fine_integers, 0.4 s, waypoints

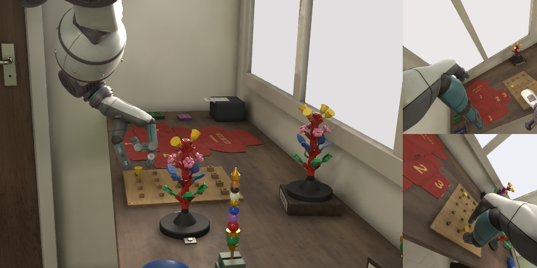R 617 0 54, 5 -34 -94, 99 -11 9, 16, tips 22 32 153, 23 83 155, 9 55 93. L 611 251 537, 0 0 -100, -100 0 0, 119, tips 22 14 152, 30 -130 154, 6 -130 154. Camera 481 -1182 463, 23 93 -27, 97 -24 2
61652,-29,5448,21214,18755,-2812,1627,2173,3231,15320,2274,8345,15519,895,5451,9299,61069,25123,53727,22215,-22202,19,11900,2152,1364,15191,2990,-12960,15360,581,-13011,15448

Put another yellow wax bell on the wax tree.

61606,-32,4750,21201,18793,-2816,1614,2190,3238,15322,2270,8334,15515,893,5461,9307,61068,25104,53709,22211,-22199,21,11900,2152,1363,15191,2990,-12960,15360,581,-13011,15448
